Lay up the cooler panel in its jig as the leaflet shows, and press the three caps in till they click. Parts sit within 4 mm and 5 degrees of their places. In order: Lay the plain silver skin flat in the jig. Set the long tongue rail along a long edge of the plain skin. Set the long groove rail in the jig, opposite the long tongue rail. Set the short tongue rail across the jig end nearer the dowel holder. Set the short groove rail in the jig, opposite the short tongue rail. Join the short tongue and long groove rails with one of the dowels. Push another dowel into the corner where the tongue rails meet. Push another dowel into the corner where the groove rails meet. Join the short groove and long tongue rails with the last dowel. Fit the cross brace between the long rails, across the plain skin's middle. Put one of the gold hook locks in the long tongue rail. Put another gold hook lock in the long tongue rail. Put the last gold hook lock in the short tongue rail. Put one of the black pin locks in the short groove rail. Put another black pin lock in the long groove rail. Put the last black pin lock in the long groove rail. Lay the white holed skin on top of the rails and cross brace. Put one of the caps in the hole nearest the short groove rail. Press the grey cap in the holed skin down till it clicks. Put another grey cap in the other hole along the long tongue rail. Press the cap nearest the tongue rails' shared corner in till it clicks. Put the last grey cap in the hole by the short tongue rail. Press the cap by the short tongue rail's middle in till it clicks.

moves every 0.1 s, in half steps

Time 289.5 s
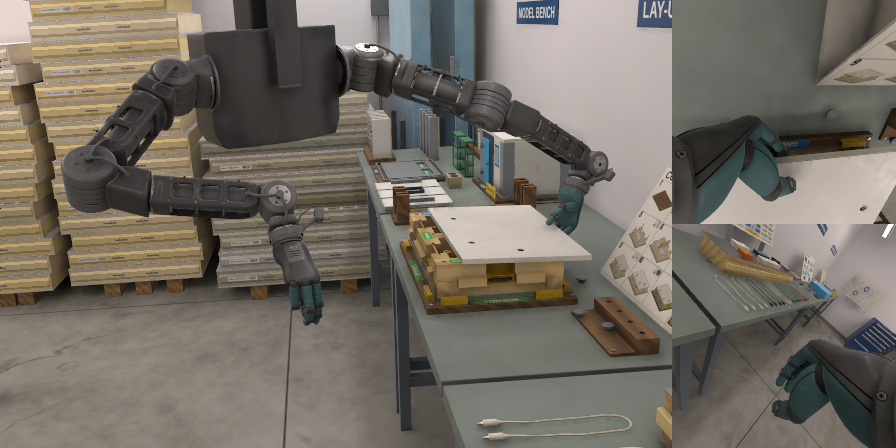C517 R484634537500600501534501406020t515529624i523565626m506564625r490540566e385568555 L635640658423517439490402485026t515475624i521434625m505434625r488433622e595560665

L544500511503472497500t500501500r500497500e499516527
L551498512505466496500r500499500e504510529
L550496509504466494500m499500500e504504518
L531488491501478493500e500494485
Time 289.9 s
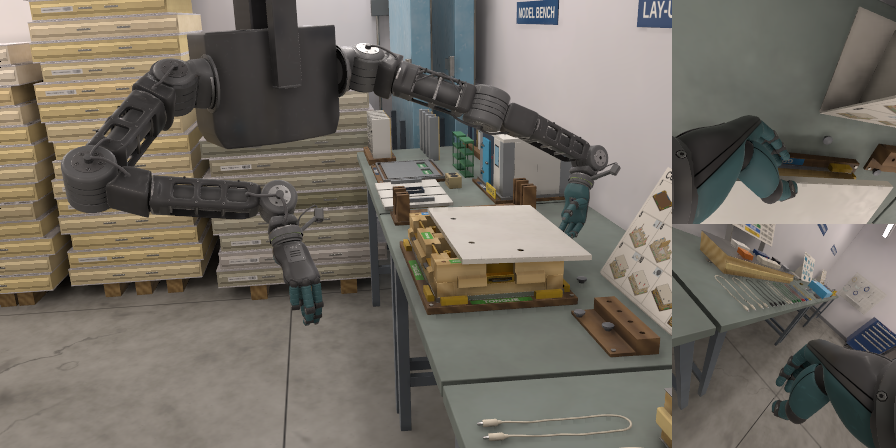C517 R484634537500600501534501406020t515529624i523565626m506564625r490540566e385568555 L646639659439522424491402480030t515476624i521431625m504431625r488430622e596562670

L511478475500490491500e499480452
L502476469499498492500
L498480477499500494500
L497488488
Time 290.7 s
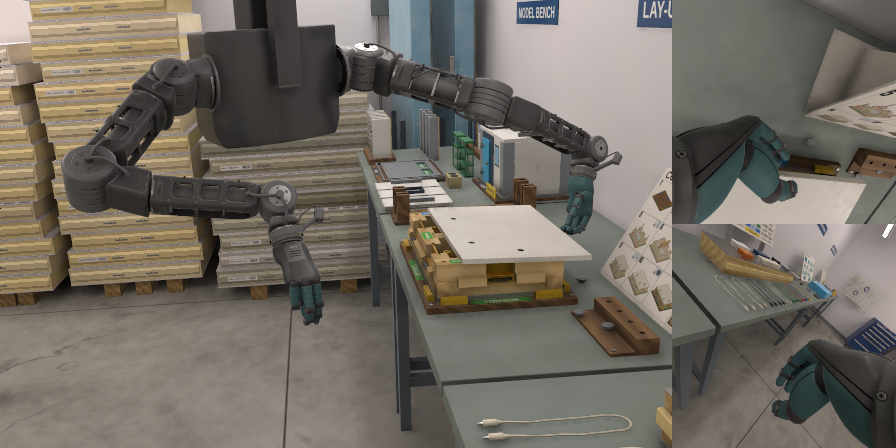C517 R484634537500600501534501406020t515529624i523565626m506564625r490540566e385568555 L648634653444525421485403480030t515476624i521431625m504431625r488430622e594557659

hold
hold
L493498490
L487498480
L476498480499500503500
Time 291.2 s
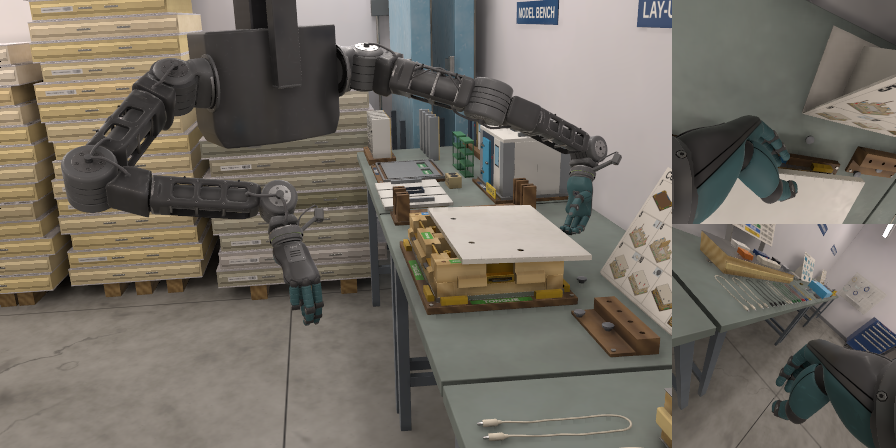C517 R484634538500600501534501406020t515529624i523565626m506564625r490540566e385568555 L647634652444525421485403480030t515476624i521431625m504431625r488430622e594556656

L465500489
L457500497
L455500496r499501500
L459500496
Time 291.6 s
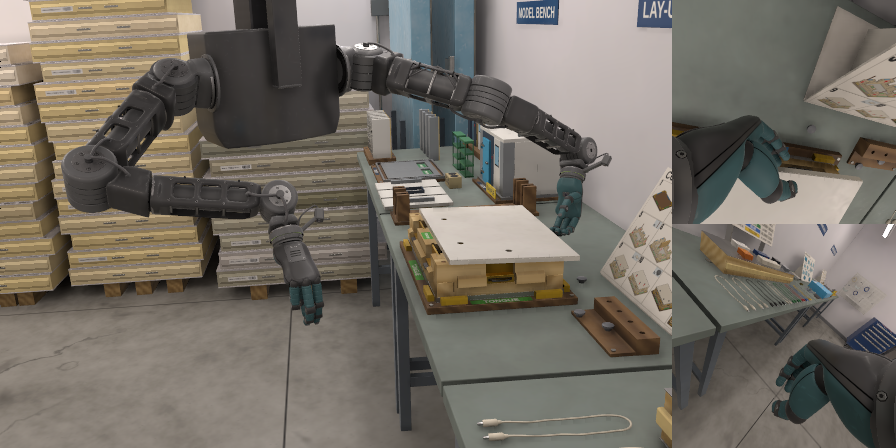C517 R484634537500600501534501406020t515529624i523565626m506564625r490540566e385568555 L638633649444525421486403480030t515476624i521431625m504431625r488430622e590554648

L464500498
L474500501e492490482
L482500499e498490490
L487500499
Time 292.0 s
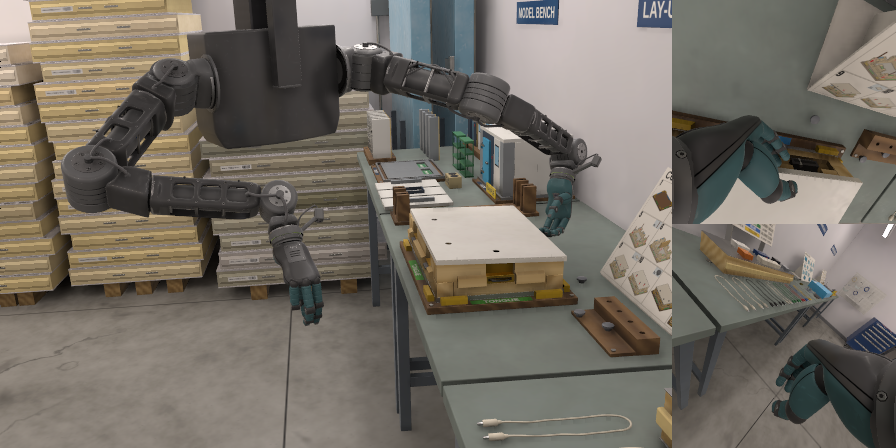C517 R484634537500600501534501406020t515529624i523565626m506564625r490540566e385568555 L632633649444525421486403480030t515476624i521431625m504431625r487431622e588552643

L487500499
L496500500
L506500499
L511502500
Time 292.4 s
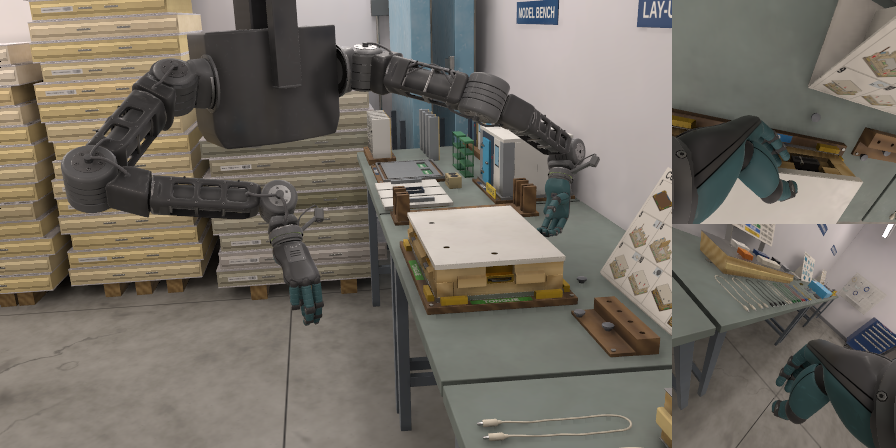C517 R483634537500600501534501406020t515529624i523565626m506564625r490540566e385568555 L632633649444524421486403480030t515476624i521431625m504431625r487430622e588552643

L513500501
hold
L503500501
hold
hold
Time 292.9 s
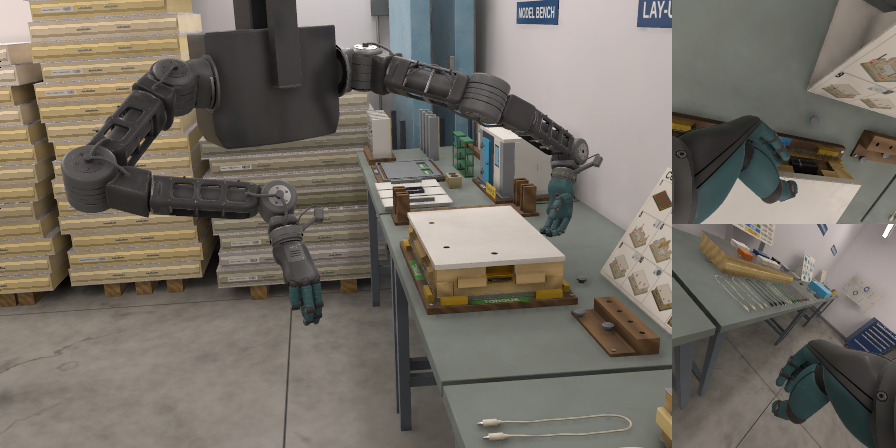C517 R483634537500600501534501406020t515529624i523565626m506564625r490540566e385568555 L633633649444524421486403480030t515476624i521431625m504431625r487431622e589552644

L500480500499502498500
L501462497500504496500
L500454485505514482500
L498456475510524469500
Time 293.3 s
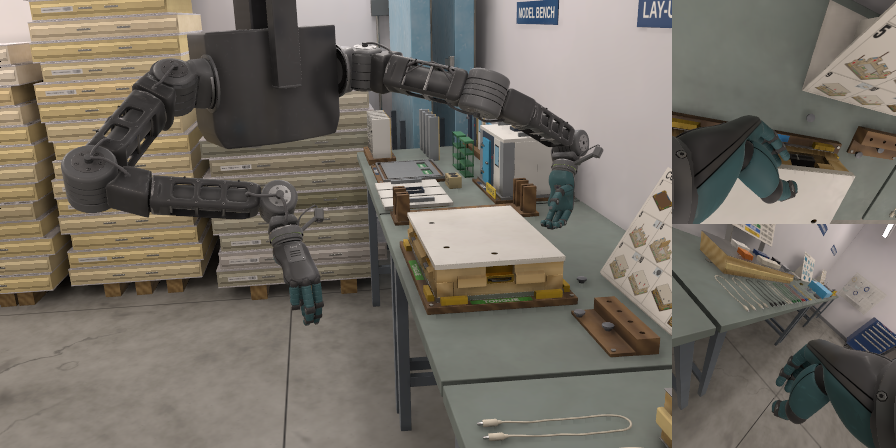C517 R484634538500600501534501406020t515529624i523565626m506564625r490540566e385568555 L633627648442529424479404479030t515476624i521431625m504431625r487431622e587548639

L496466467512530462500
L498478466511534460500
L496484467513534459500
L495486465513534459500e439484442
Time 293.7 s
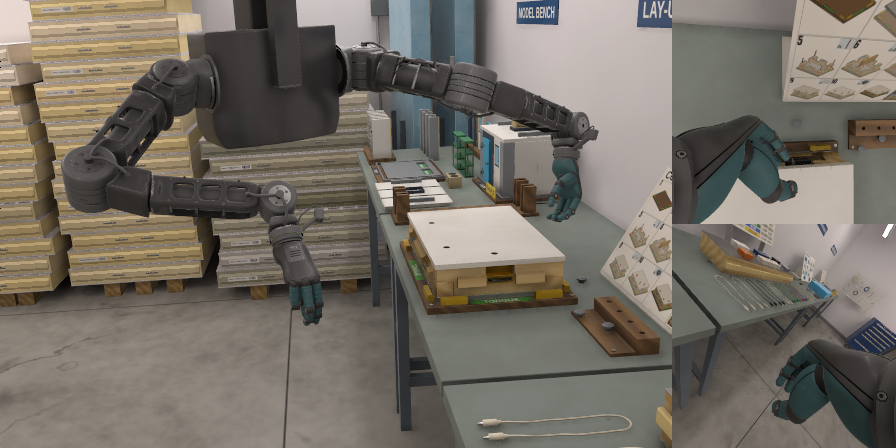C517 R484634537500600501534501406020t515529624i523565626m506564625r490540566e385568555 L633622643438550440451415480030t515476624i521431625m504431625r487431622e576544625

L494488466513534459500e440486448
L494488466511532460500e437478451
L494486466511532460500e439460457
L492488466513532459500e447448464
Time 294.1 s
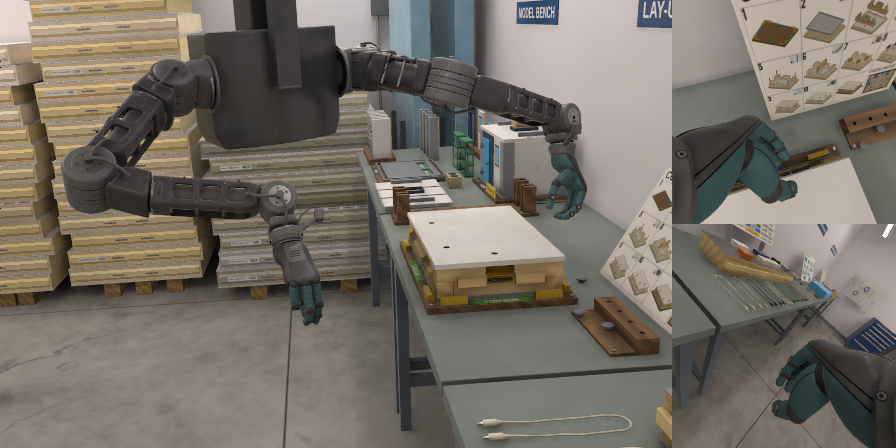C517 R483634537500600501534501406020t515529624i523565626m506564625r490540566e385568555 L631620635446576464421439490030t515476624i521431625m504431625r487431622e563538615

L492488466513534459500e442444469
L492488466514534461500e442448473
L490488467514532461500e445452478
L491488465513532459500e447452484
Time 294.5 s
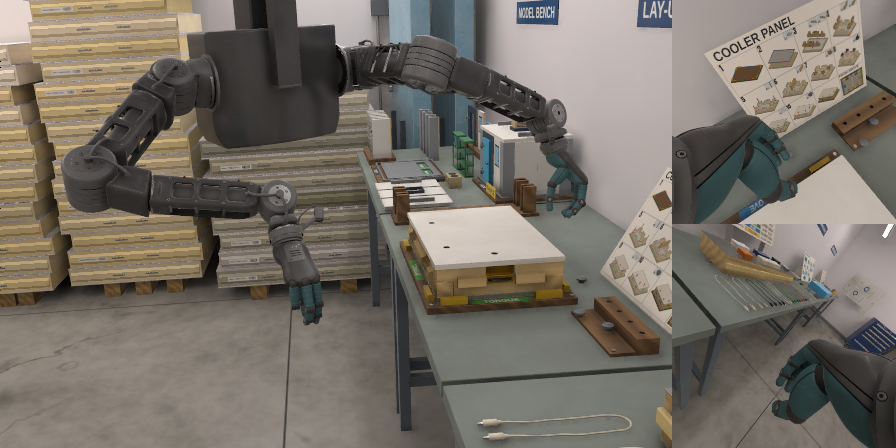C517 R484634537500600501534501406020t515529624i523565626m506564625r490540566e385568555 L631618629465592483406466508030t515476624i521431625m504431625r487431622e551527609

L490490467513534459500e448462486
L488490468511534460500e449474488
L489492470510530463500e451486489
L491496475510526467500e459492492
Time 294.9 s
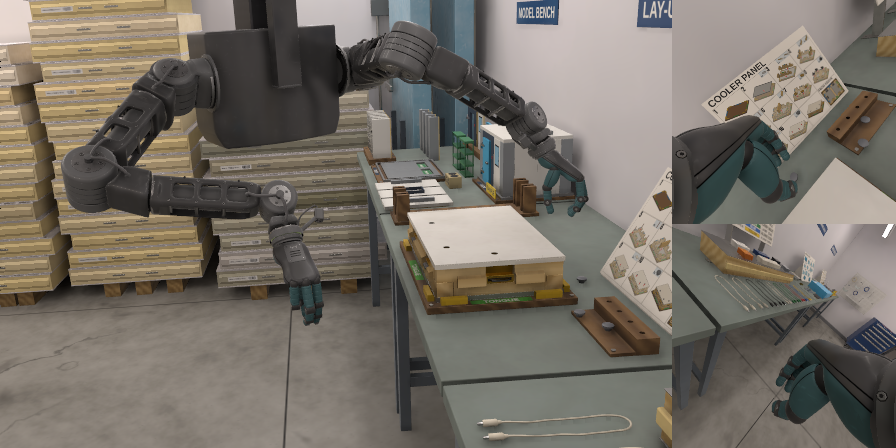C517 R484634537500600501534501406020t515529624i523565626m506564625r490540566e385568555 L629616623489599496404490527030t515476624i521431625m504431625r487431622e539520606

L496496486507516482500e476496495
Le493500499
hold
hold
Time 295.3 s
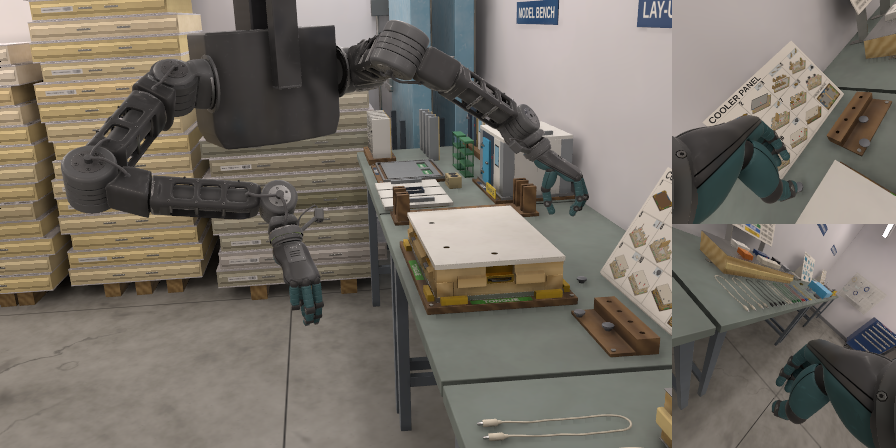C517 R484634537500600501534501406020t515529624i523565626m506564625r490540566e385568555 L629616621500600500407500536030t515476624i521431625m504431625r487431622e537520606

R500482500
R500460500
R500434500
R500416500e494466487 L500500500499500498500
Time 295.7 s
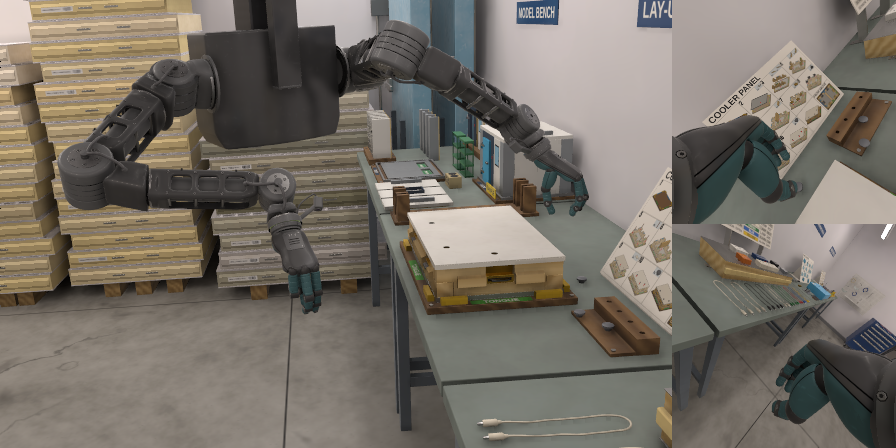C517 R484626537500600501534501406020t515529624i523565626m506564625r490540566e384565554 L629616621500600500407500536030t515476624i521431625m504431625r487431622e537520606

R501406497e496462486
R499410498e497466488 L499500498500500500500
R500428500e500474491 L500500500
R501450502e501482493
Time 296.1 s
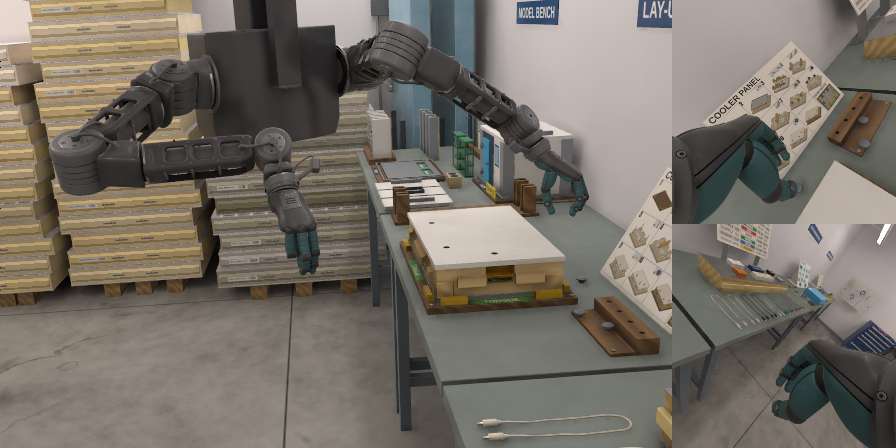C517 R483608537500600500534500406020t515529624i523565626m506564625r490540566e383558552 L629616620501600500407501536030t515476624i521431625m504431625r487431622e536520606

R500474500
hold
hold
hold
B500500502
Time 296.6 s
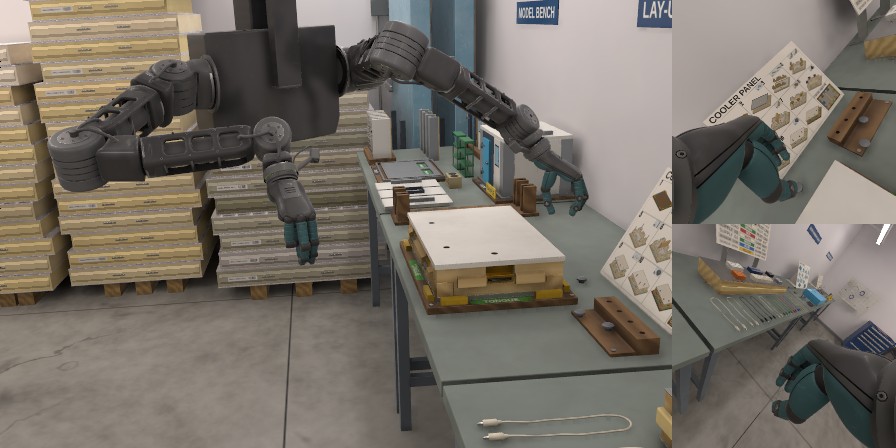C517 R483604537500600501534501406020t515529624i523565626m506564625r490540566e384557551 L629616621501600500407500536030t515476624i521431625m504431625r487431622e536520606

B500500507
B500500514
B500500522
B500500529
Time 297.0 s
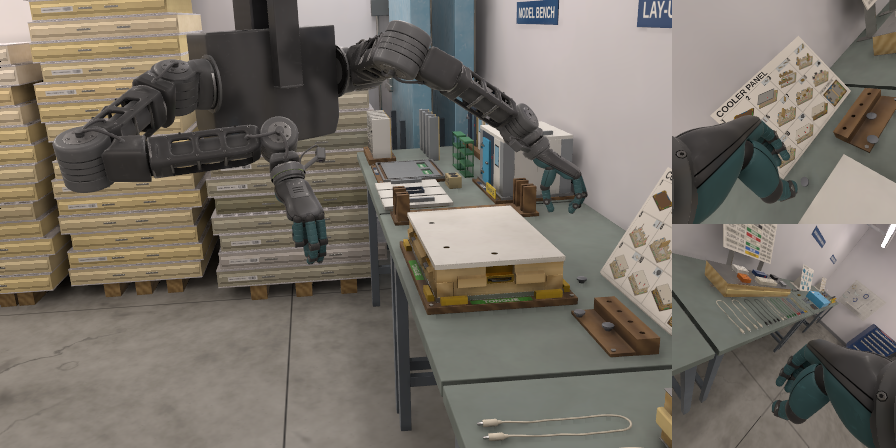C517 R488604538500600501538501407020t515529624i523565626m506564625r490540566e388557548 L631616627501600500405501532030t515476624i521431625m504431625r487431622e539520609

B500500536
B500500543
B500500549
L500500500 B500500555
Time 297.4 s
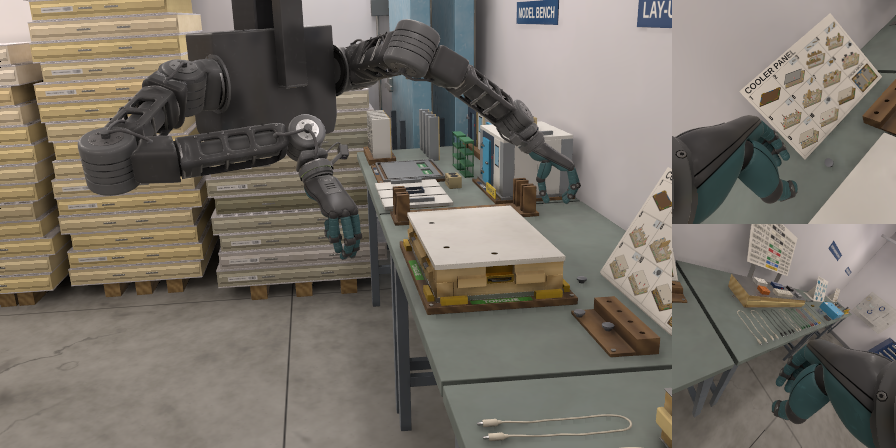C517 R501604542500600501547501412020t515529624i523565626m506564625r490540566e403557540 L634616645500600500402500522030t515476624i521431625m504431625r487431622e545520619

B500499561
B500499566
B499500570
R501500502 B499500573
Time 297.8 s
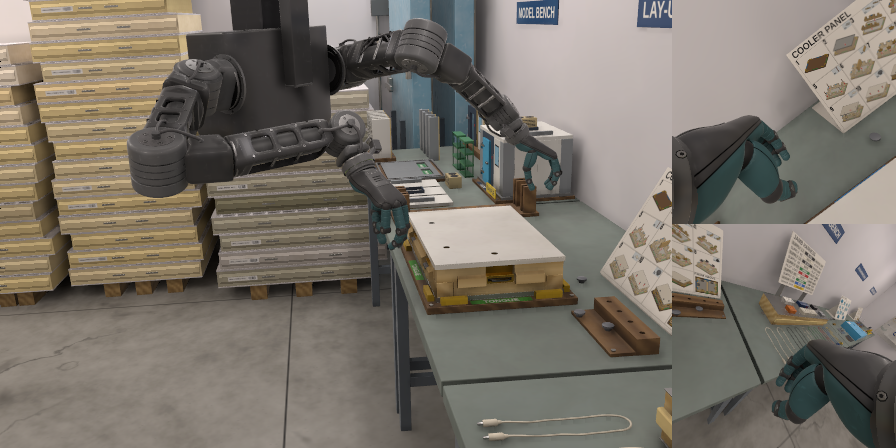C517 R523604551500600500563501422020t515529624i523565626m506564625r490540566e428557531 L633616678500600500400500503030t515476624i521431625m504431625r487431622e552520636

B500500577
B500500580
B500500582
B500500583
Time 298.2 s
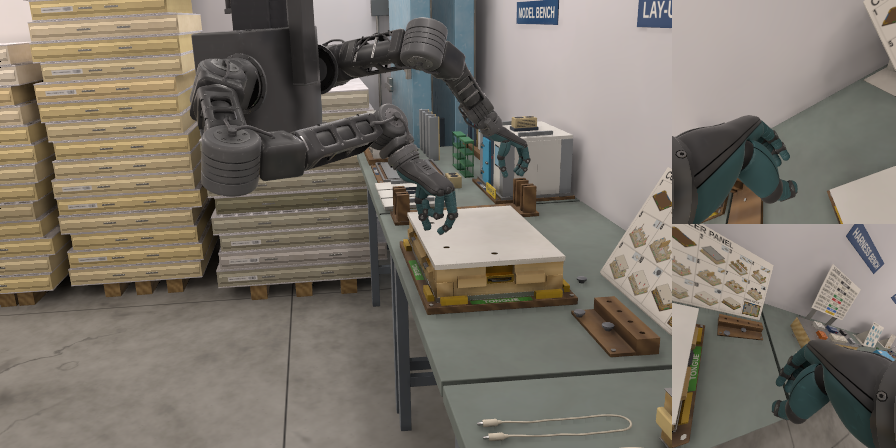C517 R551604572499600500581501442020t515529624i523565626m506564625r490540566e461557527 L623616723500600500403500476030t515476624i521431625m504431625r487431622e555520658

B500500583
B500499583
B499499583
B499500581
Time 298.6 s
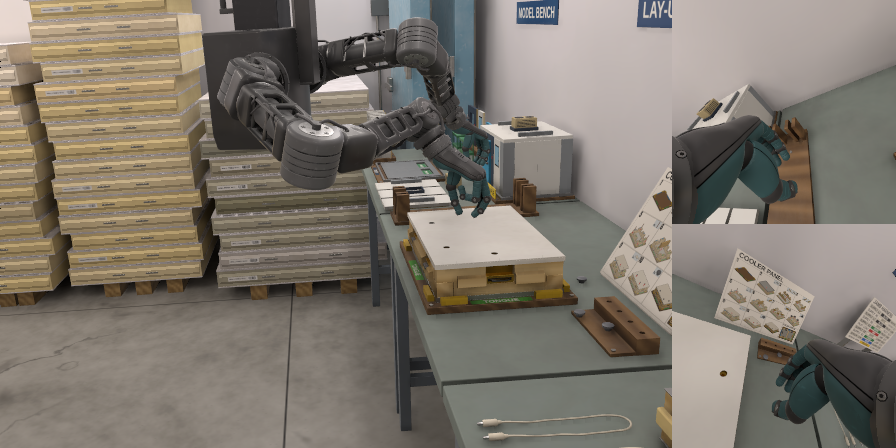C517 R571604597499600500593501464020t515529624i523565626m506564625r490540566e495557531 L603616762500600500412500453030t515476624i521431625m504431625r487431622e553520682

B500500579
B500500576
B500500573
B500500569
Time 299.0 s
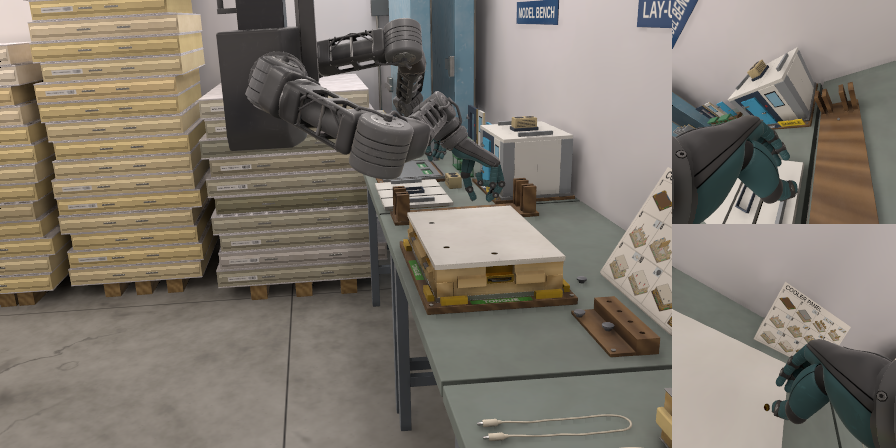C517 R583604624499600500599501487020t515529624i523565626m506564625r490540566e524557542 L576616792500600500425500433030t515476624i521431625m504431625r487431622e546520703

B500500564
B500500559
B500500553
B499500547
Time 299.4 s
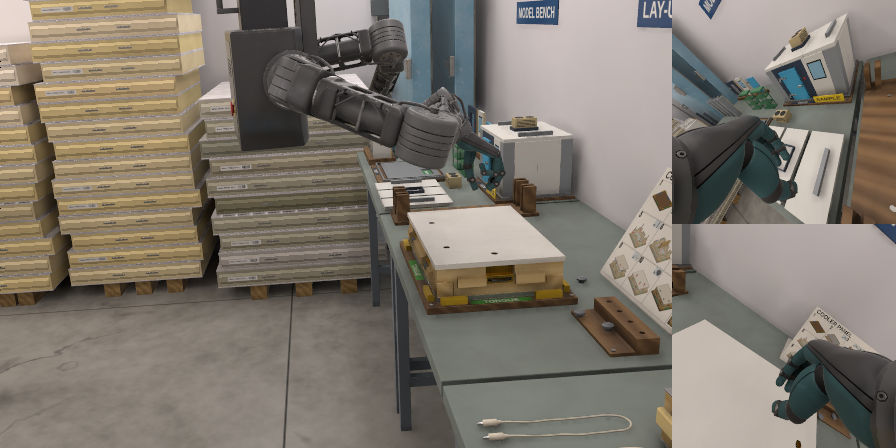C517 R587604647499600500600501505020t515529624i523565626m506564625r490540566e545557556 L550616811500600500439500421030t515476624i521431625m504431625r487431622e538520718

B499500541
B500500534
B500500527
B500500519
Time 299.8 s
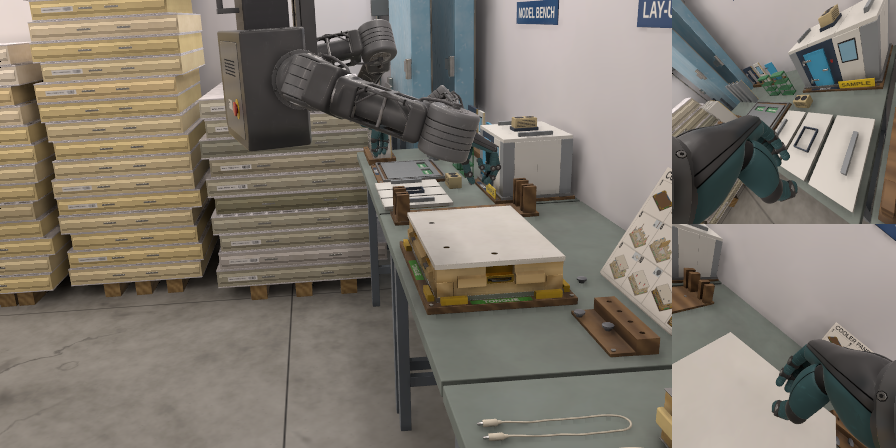C517 R588604661499600500599501516020t515529624i523565626m506564625r490540566e556557565 L534616820500600500447501415030t515476624i521431625m504431625r487431622e531520726

B500500512
hold
hold
hold
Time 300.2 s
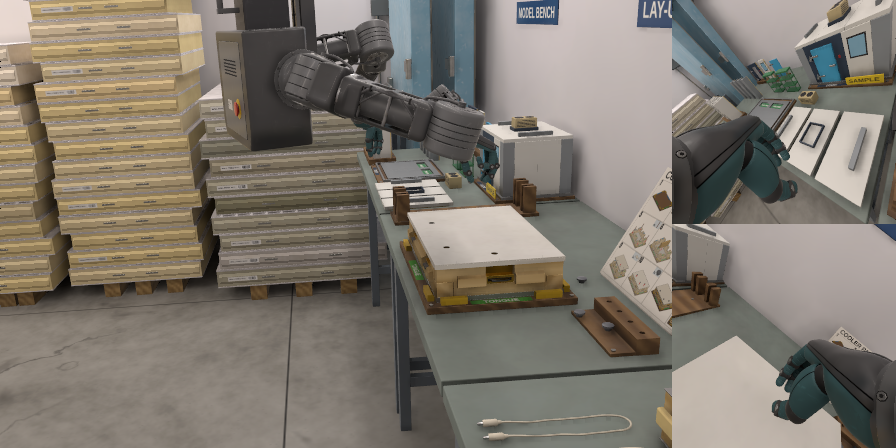C517 R588604664499600500598501518020t515529624i523565626m506564625r490540566e558557567 L530616821500600500449501414030t515476624i521431625m504431625r487431622e530520727

hold
hold
R500504500 L500504500
R500516500e500516500 L500516500e500516500
R500530500e500530500 L500530500e500530500
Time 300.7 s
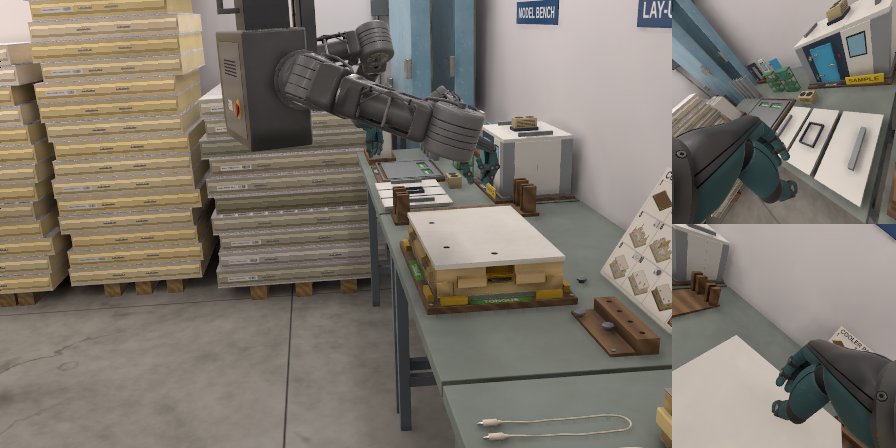C517 R588606664499600500598501518020t515529624i523565626m506564625r490540566e558558567 L531617821500600501449501414030t515476624i521431625m504431625r487431622e530522727

R500532500e500534500 L497532499e500532500
R500520500e500522500 L500520500e500522500
hold
hold
